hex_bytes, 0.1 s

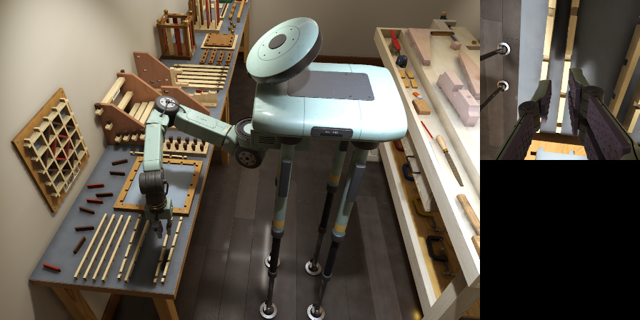R -279 1041 763, 0 100 0, -100 0 -4, 18. Base. Camera 1133, -1 68 74, 100 1 0

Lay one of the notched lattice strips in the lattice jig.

7ED8108427EA7E7843D89800800800
